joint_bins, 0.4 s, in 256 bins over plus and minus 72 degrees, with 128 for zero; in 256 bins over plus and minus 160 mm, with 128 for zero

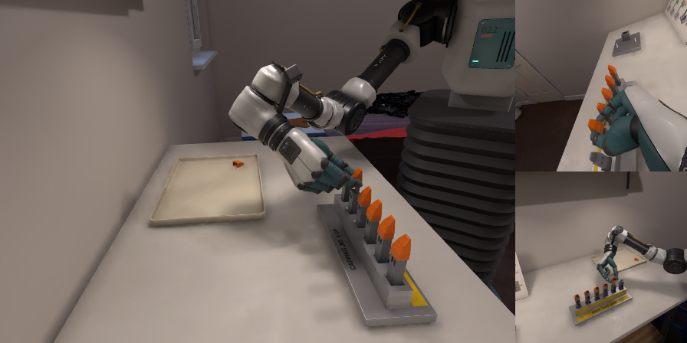R joints 50 19 73 80 -105 10, 559 -163 118, -53 67 -51, 82 56 -11, 7, tips 14 31 124, 15 62 125, 7 45 62, -10 43 55, -22 42 51. Torso joints 268. Base. Camera 1033 -25 366, -73 -53 -44, -57 82 -4

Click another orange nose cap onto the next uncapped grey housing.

127 128 125 127 129 124 0 128 128 128 128 128 128 128 128 128 128 128 128 128 128 128 128 128 128 128
